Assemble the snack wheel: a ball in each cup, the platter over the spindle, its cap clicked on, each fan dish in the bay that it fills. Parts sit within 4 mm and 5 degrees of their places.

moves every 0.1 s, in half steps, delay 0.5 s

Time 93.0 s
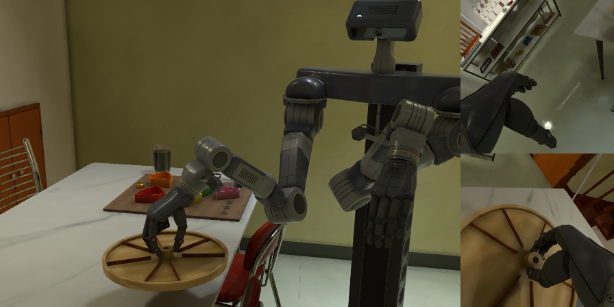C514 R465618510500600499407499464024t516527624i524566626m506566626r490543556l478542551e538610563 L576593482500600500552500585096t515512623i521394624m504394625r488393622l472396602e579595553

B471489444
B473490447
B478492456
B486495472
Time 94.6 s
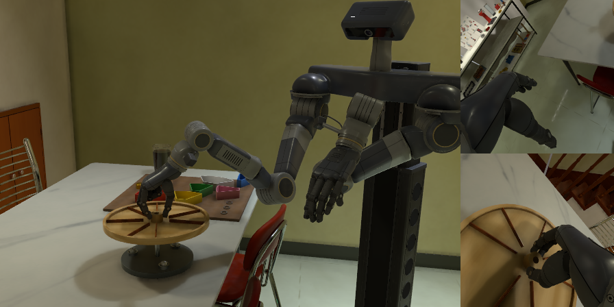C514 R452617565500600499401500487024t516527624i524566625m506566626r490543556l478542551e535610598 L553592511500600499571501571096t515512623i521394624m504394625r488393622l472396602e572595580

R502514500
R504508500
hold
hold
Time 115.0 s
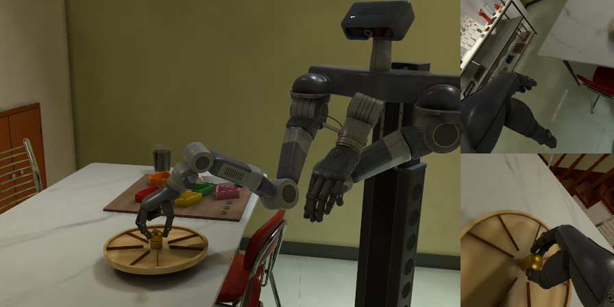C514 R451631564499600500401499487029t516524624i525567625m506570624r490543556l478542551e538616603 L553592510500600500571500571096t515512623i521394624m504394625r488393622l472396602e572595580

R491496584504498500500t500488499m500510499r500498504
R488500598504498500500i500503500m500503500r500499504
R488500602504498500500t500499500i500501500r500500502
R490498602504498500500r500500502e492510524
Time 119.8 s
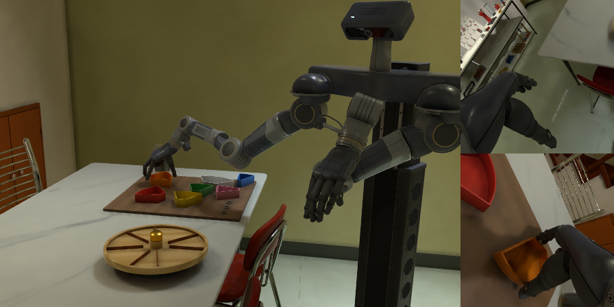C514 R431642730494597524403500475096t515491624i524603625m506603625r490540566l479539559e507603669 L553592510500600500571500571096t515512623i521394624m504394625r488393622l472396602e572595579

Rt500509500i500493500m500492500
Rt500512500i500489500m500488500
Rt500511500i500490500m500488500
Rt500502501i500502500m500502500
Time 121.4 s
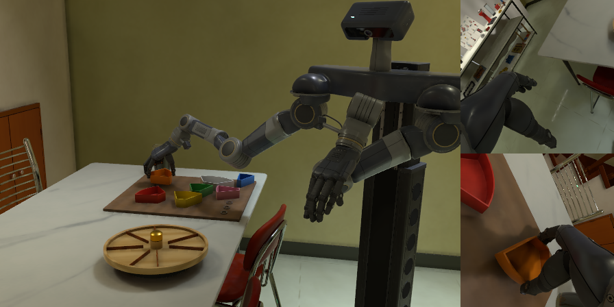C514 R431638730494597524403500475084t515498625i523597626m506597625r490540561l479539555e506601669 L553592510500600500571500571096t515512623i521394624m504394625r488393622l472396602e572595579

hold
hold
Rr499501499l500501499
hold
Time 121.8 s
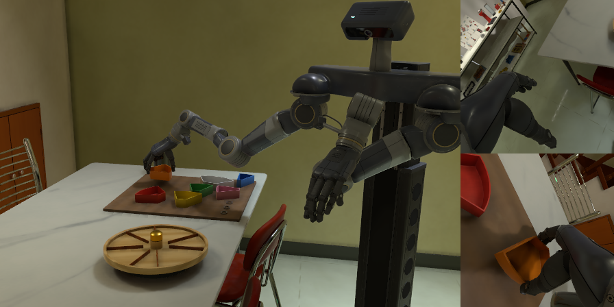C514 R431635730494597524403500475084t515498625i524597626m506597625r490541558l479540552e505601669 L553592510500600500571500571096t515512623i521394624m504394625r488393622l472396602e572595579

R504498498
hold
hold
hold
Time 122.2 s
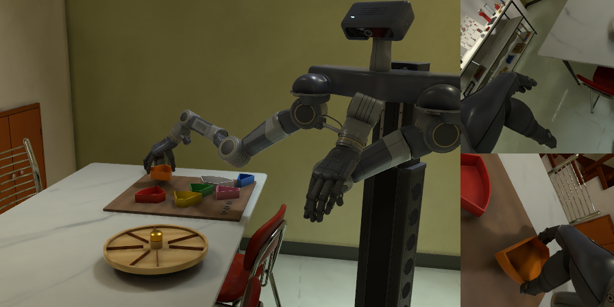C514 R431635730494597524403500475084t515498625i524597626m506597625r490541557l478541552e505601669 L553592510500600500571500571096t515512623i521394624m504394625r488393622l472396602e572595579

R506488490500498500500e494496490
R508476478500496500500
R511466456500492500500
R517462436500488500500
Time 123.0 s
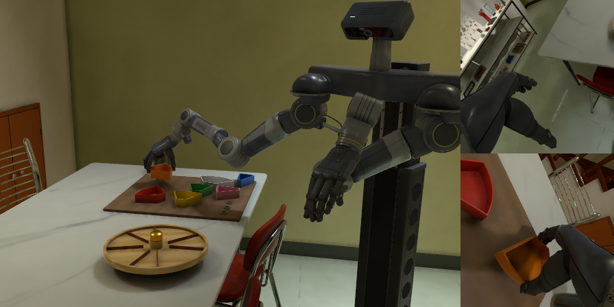C514 R432632726493597524404500473084t515498625i524597626m506597625r490542556l478542551e505602665 L553592510500600499571500571096t515512623i521394624m504394625r488393622l472396602e572595579

R524500400498482498500
R524498400498482500500
R524498400500480500500
R524498400500480498500e529522453
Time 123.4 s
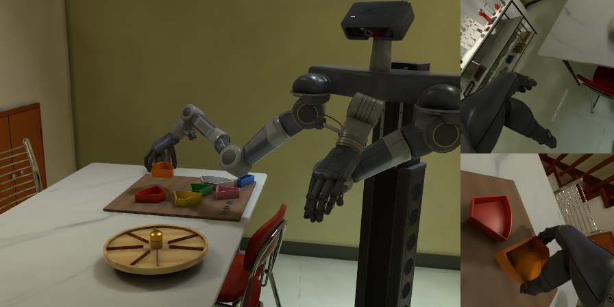C514 R436627707490597523408500461084t515498625i524597626m506597625r490542556l478542551e508609653 L554593510500600499571500571096t515512623i521394624m504394625r488393622l472396602e572595579

R524498400498482498500
R524498400498482500500
R524498400500482500500
R524498400500482500500
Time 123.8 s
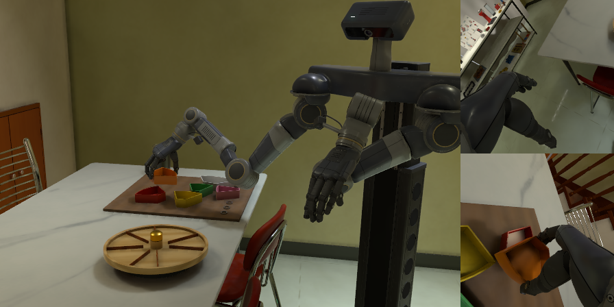C514 R440627684487597522414500449084t515498625i524597626m506597625r490542556l478542551e514616643 L553592510500600499571500571096t515512623i521394624m504394625r488393622l472396602e572595579

R522498402500480500500
R522498402500480500500
R524498400498482500500
R524498400498482500500
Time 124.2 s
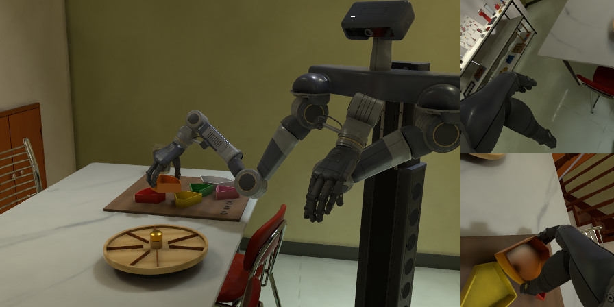C514 R445627662484597520422500437084t515498625i524597626m506597625r490542556l478542551e522621634 L553592510500600499571500571096t515512623i521394624m504394625r488393622l472396602e572595580

R524498400500482500500
R524498402500482500500e520502474
R524498402500480500500
R522498400500480500500
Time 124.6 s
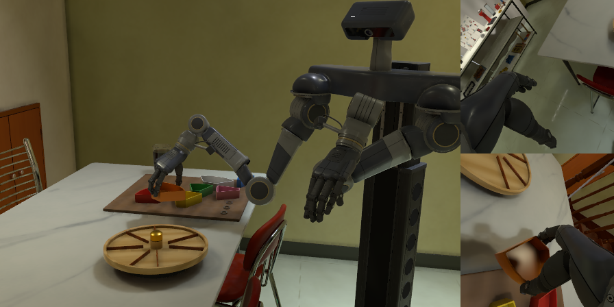C514 R449627639481597518433500426084t515498625i524597626m506597625r490542556l478542551e529624629 L553592510500600499571500571096t515512623i521394624m504394625r488393622l472396602e572595580

R522498400500482500500
R522498404498482500500
R523500416498484500500
R519504430500486500500
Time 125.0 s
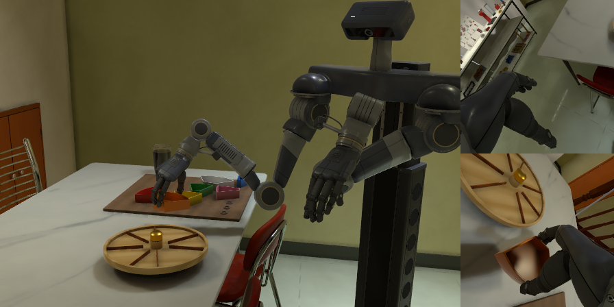C514 R453627616479597515444501417084t515498625i524597626m506597625r490542556l478542551e534625624 L554592510500600499571500571096t515512623i521394624m504394625r488393622l472396602e572595580

R513508452500490500500
R508510472
R506506488498498500500i499492501r500501499
hold
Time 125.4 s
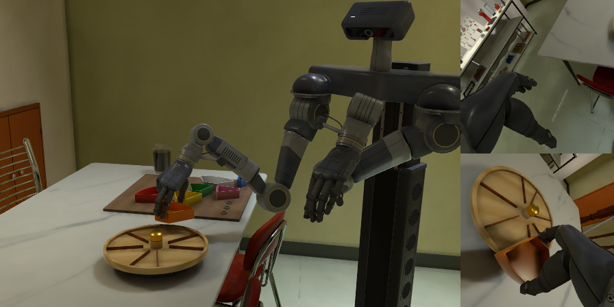C514 R458627594477597512456501410084t515498625i524597626m506597625r490542556l478542551e536625620 L553592510500600500571500571096t515512623i521394624m504394625r488393622l472396602e572595580

hold
hold
hold
hold
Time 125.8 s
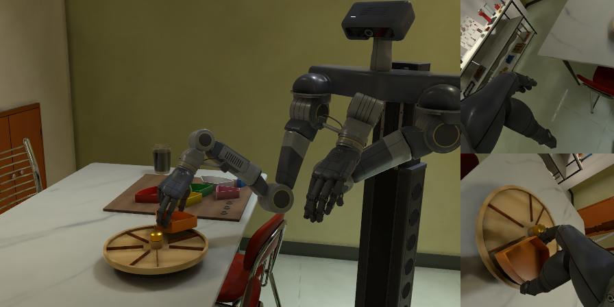C514 R460629585477597511461501408084t515498625i524597626m506597625r490542556l478542551e537625619 L554592510500600500571500571096t515512623i521394624m504394625r488393622l472396602e572595580

R500498502
hold
hold
hold
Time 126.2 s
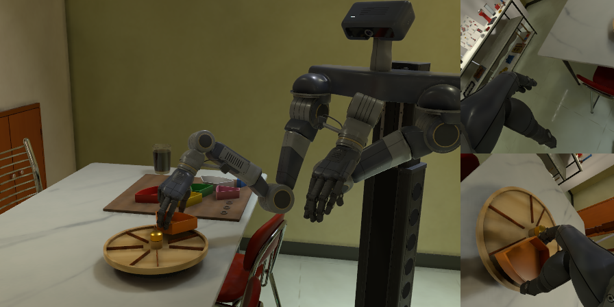C514 R460629585477597510462500408084t515498625i524597626m506597625r490543556l478542551e537625619 L554592510500600500571500571096t515512623i521394624m504394625r488393622l472396602e572595580

R502502500502500502500
R502508500
R504516500
R504522500
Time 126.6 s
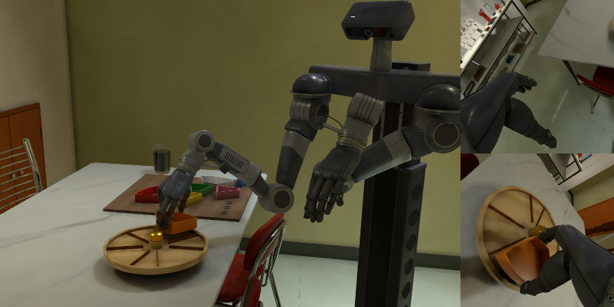C514 R459629585477597510462500408084t515498625i524597626m506597625r490543556l478542551e537625619 L554592510500600500571500571096t515512623i521394624m504394625r488393622l472396602e572595580

R502518500
R502512502
hold
hold
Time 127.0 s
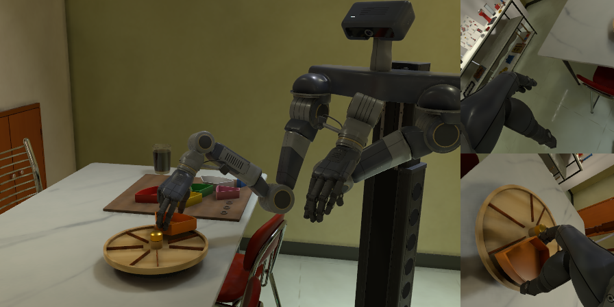C514 R459631585476597511462501408084t515498625i524597626m506597625r490543556l478542551e538626619 L554592510500600500571500571096t515512623i521394624m504394625r488393622l472396602e572595580

hold
Rt500507501i500496501m500496500
Rt499500500i500499500m500499500
Rt500499500i500502500m500502500
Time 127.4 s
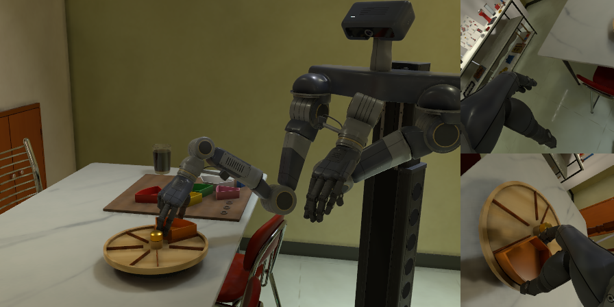C514 R459635585476597511462501408084t515498625i524597626m506597625r490543556l478542551e540627621 L554592510500600500571500571096t515512623i521394624m504394625r488393622l472396602e572595580

Rt500498500i500503500m500503500
Rt500497500i500501501m500504500
Rt500497500i500503500m500503500
Rm500503500r500499502l500499501
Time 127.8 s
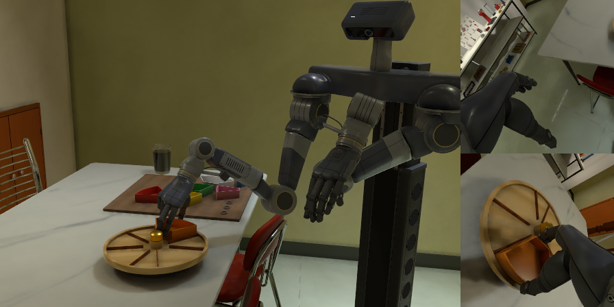C514 R459635585476597511462501408085t515497625i524597626m506597625r490543556l478542551e540627621 L554592510500600500571500571096t515512623i521394624m504394625r488393622l472396602e572595580

hold
R502494500t500499500m500501500r500500503l501499504
R502486500r500500504l501499503
R502472502r500499503l501498504
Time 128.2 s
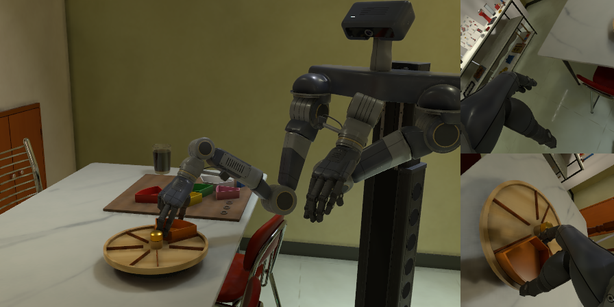C514 R459635585476597511462501408092t515494625i524600626m506601625r490543556l478542551e540627621 L554592510500600500571500571096t515512623i521394624m504394625r488393622l472396602e572595580

R504458504t500499500r500497504l500499505
R508460512500504500500r500498504
R512474528500510498500
R519486550498516496500r500500502
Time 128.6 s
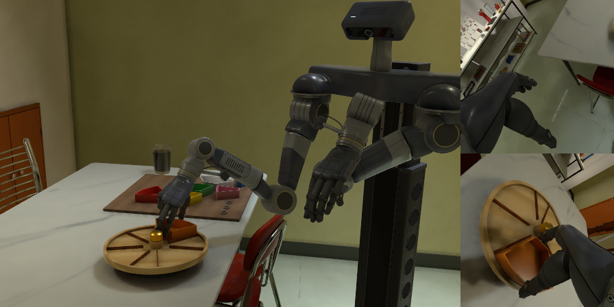C514 R459634585476597511462501408095t515492624i524602625m506603625r490542558l478541553e539626620 L554592510500600500571500571096t515512623i521394624m504394625r488393622l472396602e572595580

R527494572498522496500r500500502l501500501
R531498585498528496500e526516520
R534498593496530494500r500501501
R536498595496530494500
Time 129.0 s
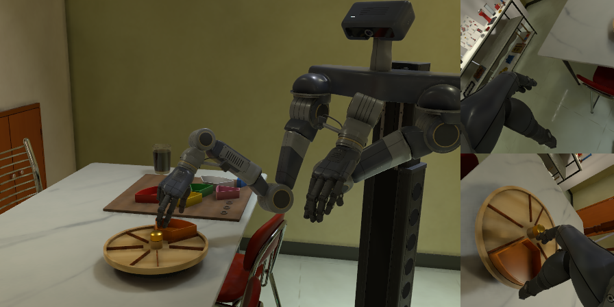C514 R460627587477597511460501408096t515491624i524602625m506603625r490539563l478539558e537625619 L554593510500600500571500571096t515512623i521394624m504394625r488393622l472396602e572595580

R536498597496532494500
R536498597496532494500
R536500595496530494500
R536500595496530496500
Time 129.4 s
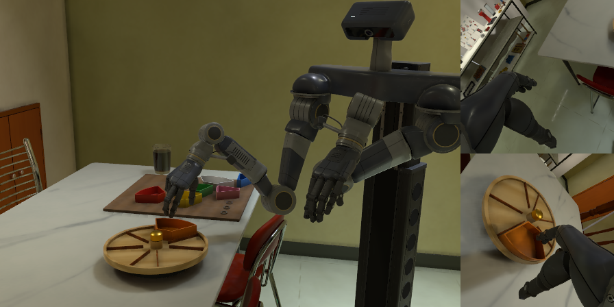C514 R466626603482598513444500417096t515491624i524602625m506603625r490539566l479539559e542629624 L554592510500600500571500571096t515512623i521394624m504394625r488393622l472396602e572595580

R536498597496532496500
R536498597494532496500
R536498597494532496500
R536498597496530496500
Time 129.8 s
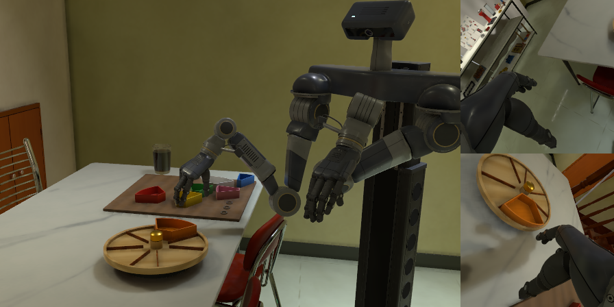C514 R474625625489599512425500433096t515491624i524602625m506603625r490540566l479539560e546632630 L554592510500600500571500571096t515512623i521394624m504394625r488393622l472396602e572595580

R536498595496530496500
R536498595494532498500e472494506
R536500597494532498500e468494511
R536508595494530498500e476496522
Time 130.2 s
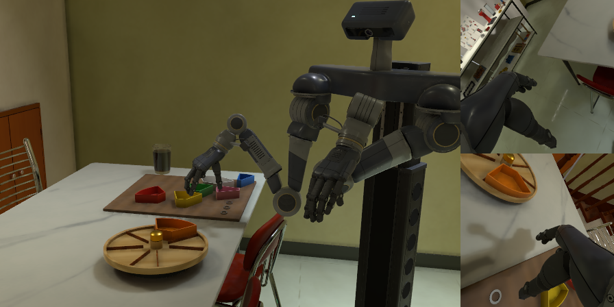C514 R482625647494599510411499454096t515491624i524602625m506603625r490540566l479539560e548633634 L554592510500600500571500571096t515512623i521394624m504394625r488393622l472396602e572595580

R536518593494528498500
R531528581496526500500
R523534562498520500500
R517534542498514500500
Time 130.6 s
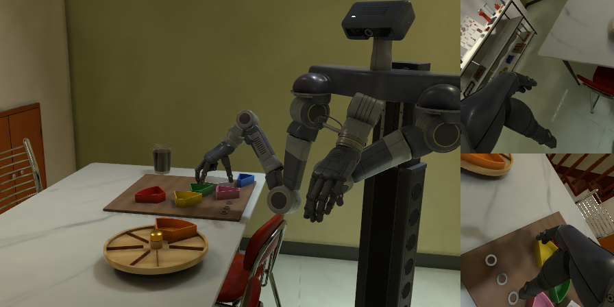C514 R490625668498600505403500476096t515491624i524602625m506603625r490540566l479539560e543632637 L554593510500600500571500571096t515512623i521394624m504394625r488393622l472396602e572595580

R510524522
R506512508500502500500
hold
hold
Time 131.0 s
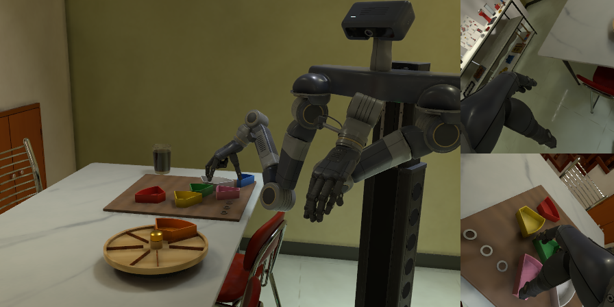C514 R497631687499600501400500497096t515491624i524602625m506603625r490540566l479539560e542632641 L553592511500600499571500571096t515512623i521394624m504394625r488393622l472396602e572595579

R502498500
hold
R502502500
R502506500500502500500
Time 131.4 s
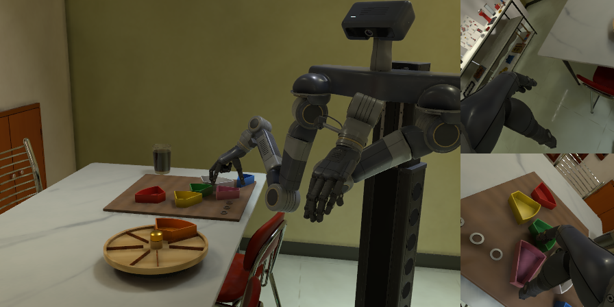C514 R499635691500600500400500502096t515491624i524602625m506603625r490540566l479539560e545633641 L554592510500600500571500571096t515512623i521394624m504394625r488393622l472396602e572595579

R502514500
R502526500
R502526500
R504520500
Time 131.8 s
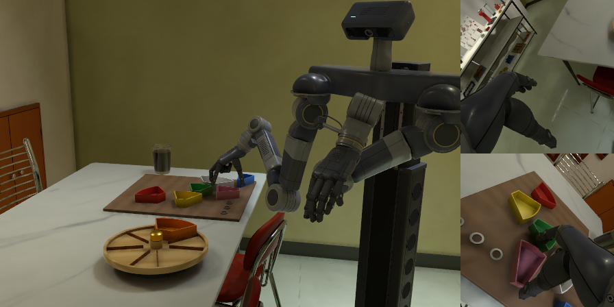C514 R499635691500600500400500501096t515491624i524602625m506603625r490540566l479539560e546633641 L553592510500600500571500571096t515512623i521394624m504394625r488393622l472396602e572595579

R504510500
R502502500
hold
hold
